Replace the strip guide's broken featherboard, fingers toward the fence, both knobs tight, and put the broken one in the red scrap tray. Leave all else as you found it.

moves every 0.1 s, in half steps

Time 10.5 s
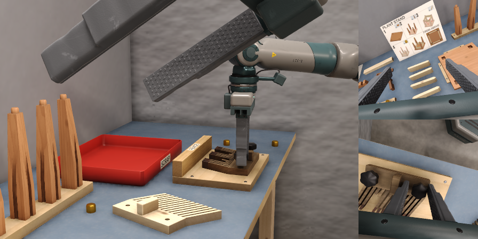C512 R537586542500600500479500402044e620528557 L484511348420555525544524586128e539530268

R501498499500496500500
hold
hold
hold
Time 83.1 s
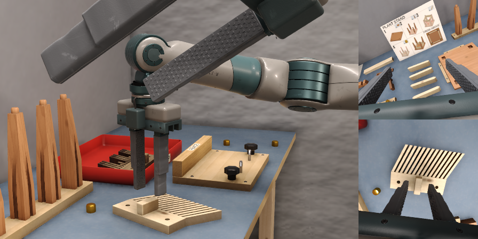C512 R484584481500600500575500434046e564533503 L484511348420555525544524586128e539529268

R506558500
R504546501
R504528501
hold
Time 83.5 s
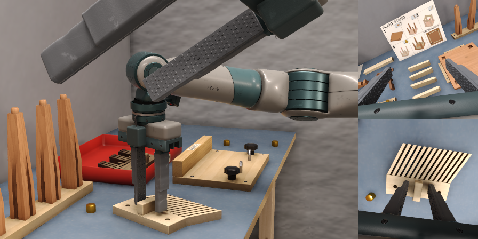C512 R484591481500600500575500434046e565538504 L484511348420555525544524586128e539529268

hold
R503500500
R503498500500500500460
R503498500500500500460
R503498500500500500460
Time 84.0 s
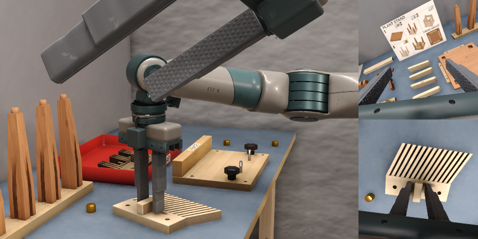C512 R484592481500600500575500434017e565539504 L484511348420555525544524586128e539530268

R503498500500500500483
hold
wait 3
R503470500500498500500
R504438501500494500500
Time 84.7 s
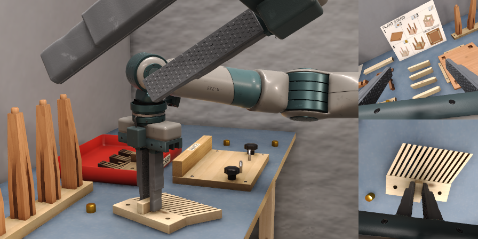C512 R484590481500600500575500434017e565538504 L484511348420555525544524586128e539530268

R503400503500490500500
R510380510500484500500
R530394536501468501500e517424532
R552424567500450503500e544434579
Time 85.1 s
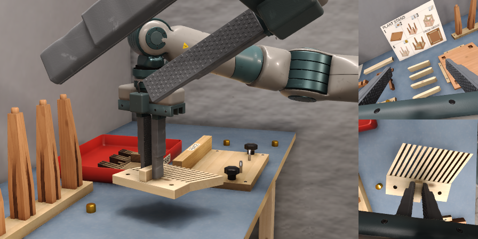C512 R486574483500600501583501444017e565528504 L484511348420555525544524586128e539530268

R573460598500434503500e566446614
R585482612500426500500e579462620
R591494617500420500500e585480617
R591498617500418500500
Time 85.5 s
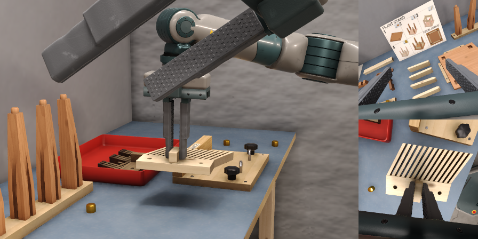C512 R498571500498600501598502481017e577521524 L484511348420555525544524586128e539529268

R591498617501418501500
R591498620503420500500
R591500620503420500500
R591498620503420500500
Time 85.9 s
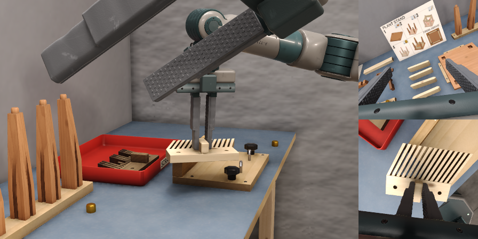C512 R512571519497600501596503526017e593522540 L484511348420555525544524586128e539530268

R589498618503420500500
R589498618504418501500
R589498618504418501500
R589498618504418501500
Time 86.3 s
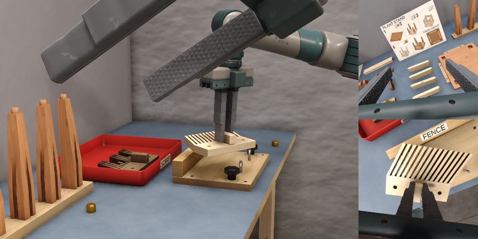C512 R526571538496600501575502566017e609523552 L484511348420555525544524586128e539530268

R586502613503420500500
R579510603504424498500
R558526573504438498500
R534540543503452500500
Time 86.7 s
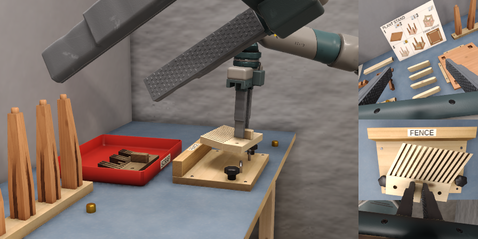C512 R538573554496600501543501590017e623525558 L484511348420555525544524586128e539530268

R515534516503472500500
hold
hold
hold
hold
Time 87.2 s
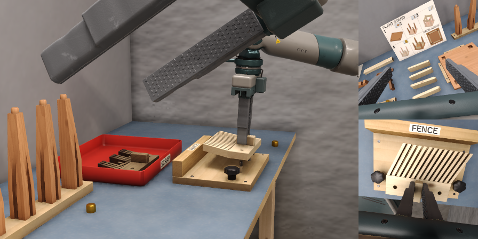C512 R539577555496600502535500594017e625528559 L484511348420555525544524586128e539530268

R501504501500496503500
R499510501500492503500
R499514501
R500516500
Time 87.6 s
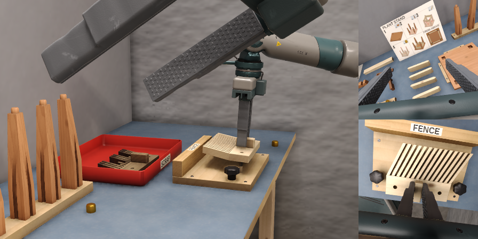C512 R538579555495600502532500595017e625529560 L484511348420555525544524586128e539530268

R503518500
R504518498
R504518498
R504518498
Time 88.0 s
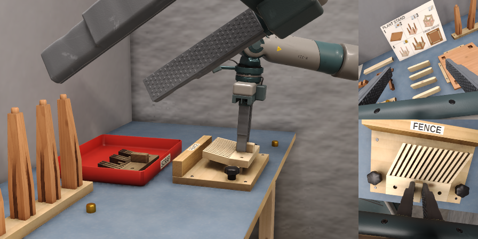C512 R538582555494600502532500595017e626530560 L484511348420555525544524586128e539530268

R504514498
hold
hold
hold
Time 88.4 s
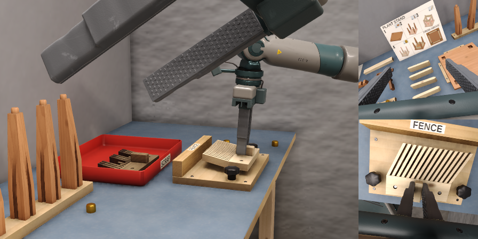C512 R538584555494600502532500595017e626531560 L484511348420555525544524586128e539530268

R501506501497498494500
R501512501495500490500
R501518501497500489500
R500516500
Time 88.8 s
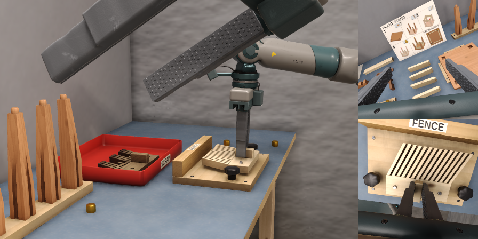C512 R538586555498600500532501595017e624532559 L484511348420555525544524586128e539530268

R501510501
R503506500500500500529
hold
R503500500
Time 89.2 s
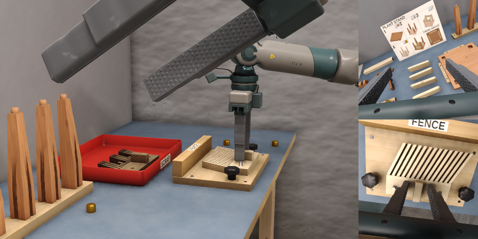C512 R538587555499600500532501595046e623532559 L484511348420555525544524586128e539530268

hold
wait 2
R503474500500494500500
R500452497500486500500
R497430483500468500500
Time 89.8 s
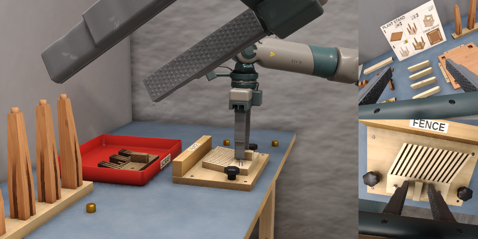C512 R538585555499600500530501595046e623531559 L484511348420555525544524586128e539530268

R492426465500446500505
R482448437500420500500
R474476413500400500503
R469498395501390499500
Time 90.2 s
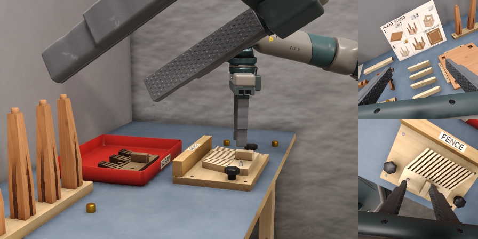C512 R535576547499600500492500600054e618527557 L484511348420555525544524586128e539530268

R469508392501388499500
R474508405500402500500
R480508427500424500500
R490504455497452500500
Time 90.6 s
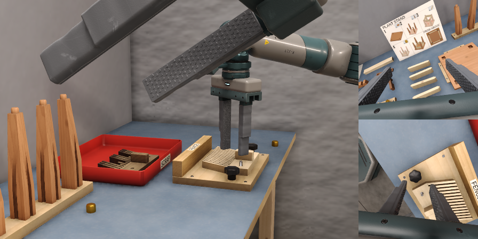C512 R530577531500600500440500580054e611528553 L484511348420555525544524586128e539530268

R496502477
hold
R501498499500498500500
hold
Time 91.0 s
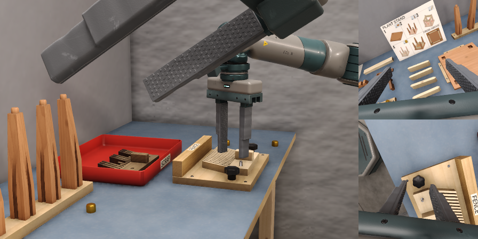C512 R530578528500600499432501573054e609528552 L484511348420555525544524586128e539530268

hold
R503518500501484501496
R501538501501470501494
R503554500500468500500
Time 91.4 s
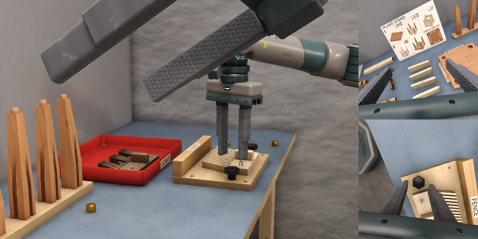C512 R529580528500600500428500569048e610529552 L484511348420555525544524586128e539530268

R501558501500474500500e503524503
R503556500
R504548501
R503532500
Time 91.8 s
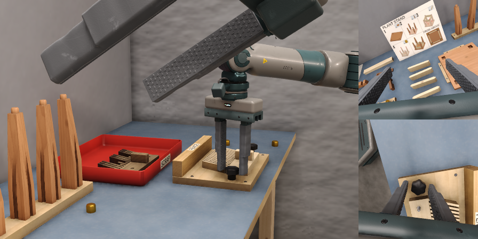C512 R529589528500600500420500560048e610533553 L484511348420555525544524586128e539530268

hold
hold
hold
R503498500500498500460
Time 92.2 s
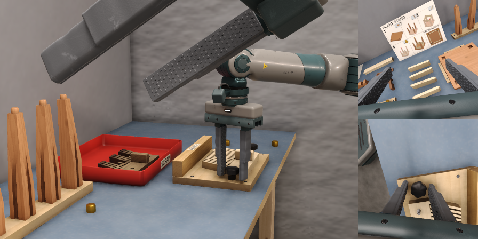C512 R529591528500600500420500560048e610534553 L484511348420555525544524586128e539530268

R503498500500498500460
R503498500500500500460
hold
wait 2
R501476501499464501500
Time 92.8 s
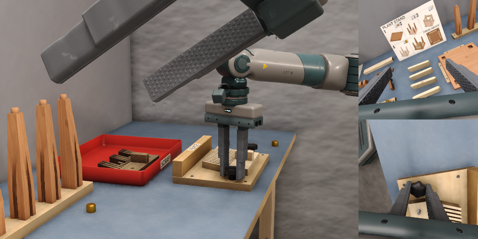C512 R529591528500600500420500560032e610534553 L484511348420555525544524586128e539530268

R501456501499428501500
R504442504499396501500
R507442507500382500500
R513456518500376500500
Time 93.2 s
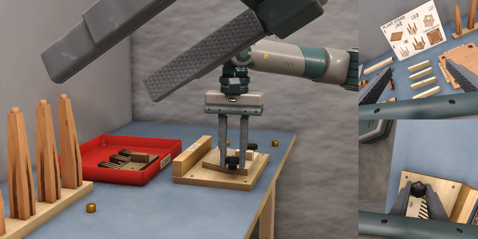C512 R530584529500600500402500517032e611530553 L484511348420555525544524586128e539530268

R517474526500374500500
R520490535500374500500
R521498539501374499500
R523502540501372499500
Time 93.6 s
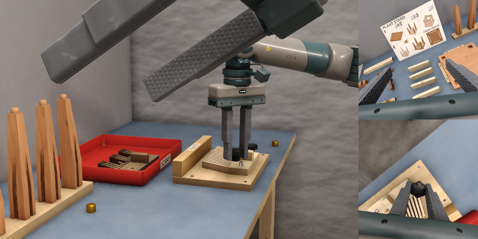C512 R532581533500600499414500450032e613529554 L484511348420555525544524586128e539530268

R524504539501372499500
R524504539500376500500
R521502536500388500500
R517502526500420500500
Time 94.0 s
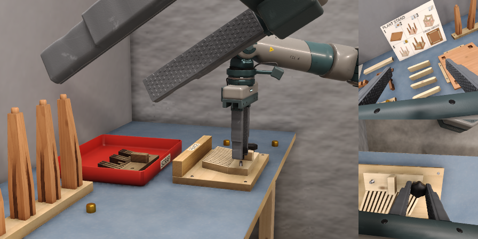C512 R535582540500600500465500406032e617530556 L484511348420555525544524586128e539530268

hold
hold
R504498501500494500500
R503498500
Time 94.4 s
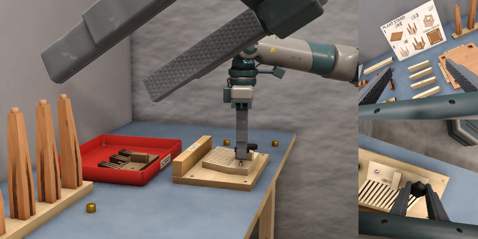C512 R536582541501600500484500401032e618530557 L484511348420555525544524586128e539530268

hold
hold
R500500500
R499504499500500503500
R500508500
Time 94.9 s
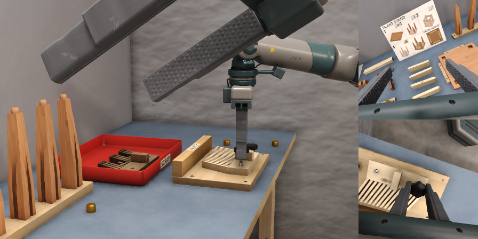C512 R536583541500600500484500401032e618530557 L484511348420555525544524586128e539530268

R500512500
R501514501
R501516501
R501512501
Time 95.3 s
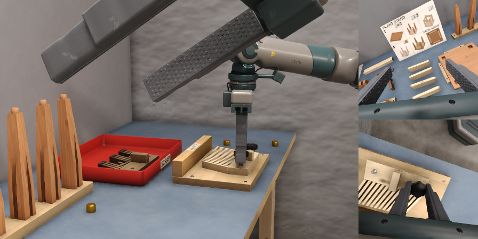C512 R536585541500600500484500401032e619532557 L484511348420555525544524586128e539530268

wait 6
R501500501
hold
hold
R501500501500546500500
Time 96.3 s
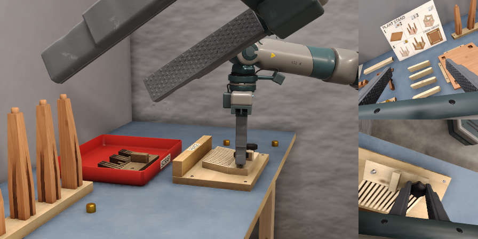C512 R536586541500600500484500401032e619532557 L484511348420555525544524586128e539530268

R503502503500594500500
R503502503500632500500e497498500
R502502504500648500500
R504502504500652500500
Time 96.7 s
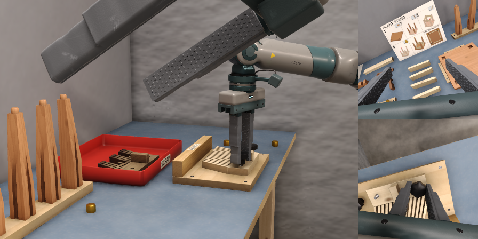C512 R536586541500600500425500434032e619532557 L484511348420555525544524586128e539530268

R504502504500654500500
R504502504500654500500
R504502504500656500500
R504502504500656500500
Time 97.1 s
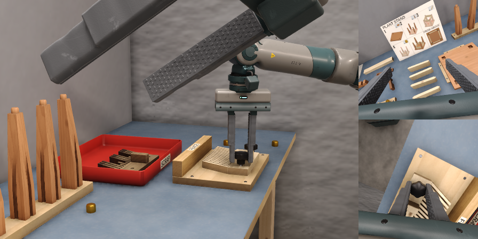C512 R536586541500600500401500513032e619532557 L484511348420555525544524586128e539530268

R504502504500656500500
R507502504500654500500
R507502504500654500500
R507502504500654500500e501498501
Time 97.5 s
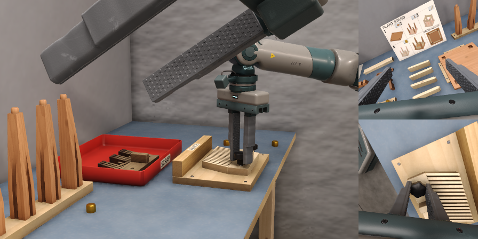C512 R536586541500600500445500583032e619533557 L484511348420555525544524586128e539530268

R507502501500656500500
R507502501500656500500
R507502501500656500500
R507502501501656499500
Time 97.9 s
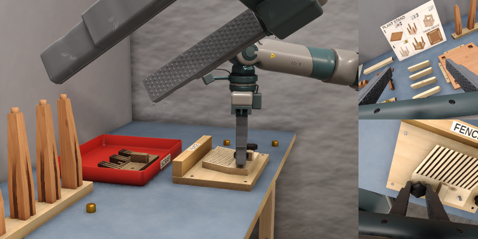C512 R536586541500600500527500596032e619533557 L484511348420555525544524586128e539530268

R507502501501654499500
R506502500501654499500
R506502500501654499500
R506502500501656499500
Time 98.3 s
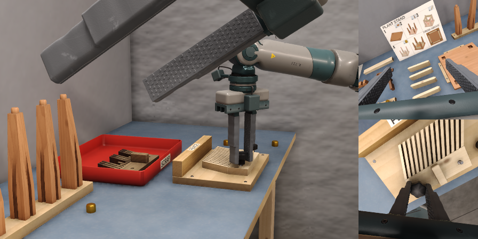C512 R536586541500600500590500543032e619533557 L484511348420555525544524586128e539530268

R506502500501656499500
R506502500501656499500
R504502498499654499500
R503502500499652499500e494502497
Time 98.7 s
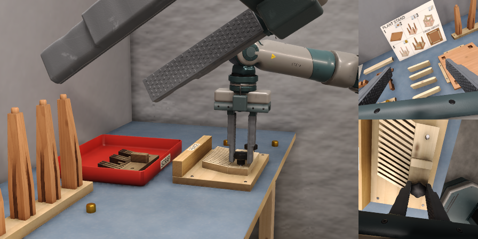C512 R536586541499600500592501460032e619534557 L484511348420555525544524586128e539530268

R503502500499616499500
R503502500499570499512
hold
R503500500
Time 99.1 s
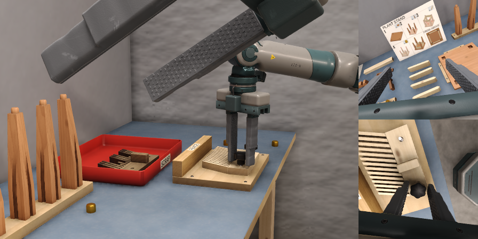C512 R536586541500600500569500427044e618534557 L484511348420555525544524586128e539530268

hold
hold
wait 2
R503498500500452500500
R503498500501406501500
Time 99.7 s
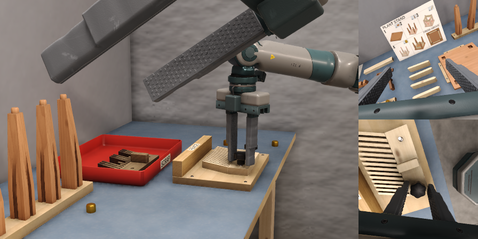C512 R536586541500600499572500430044e618534557 L484511348420555525544524586128e539530268

R504498501501368501500
R503498503501354501500
R503498503500348500500
R501498501500346500500
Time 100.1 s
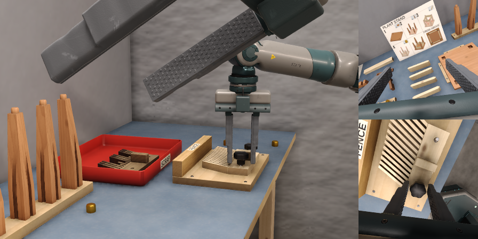C512 R536586541500600500600500499044e619534557 L484511348420555525544524586128e539530268

R503498500500346500500 L503498500
R503498500500346500500
R503498500500346500500
R503498500500348500500
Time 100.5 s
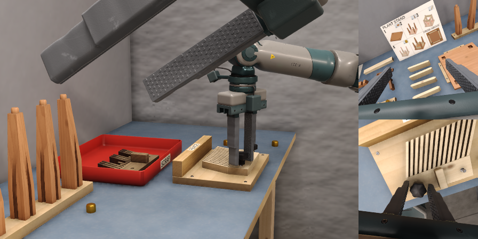C512 R536586541500600500566500575044e618534557 L484511348420555525544524586128e539530268

R501498501500348500500
R501498501500346500500
R501498501499346501500
R503498500499346501500
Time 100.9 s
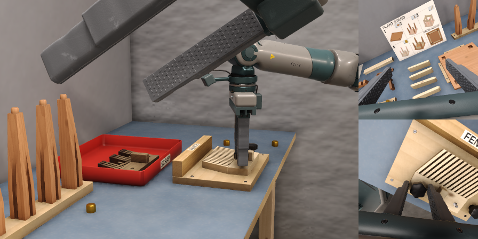C512 R536586541500600500487500599044e618533557 L484511348420555525544524586128e539530268

R504498501500346500500
R504498501500346500500e499490501
R503498500500346500500
R501498501500348500500
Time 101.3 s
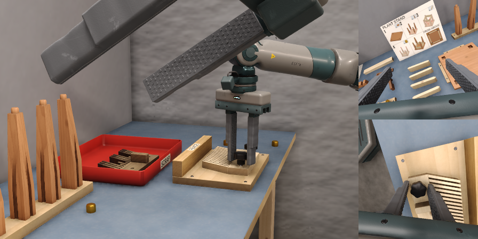C512 R536586541500600500417500556044e619532557 L484511348420555525544524586128e539530268

R503498500500348500500
R501498501500346500500
R503498500500346500500
R503498500500346500500
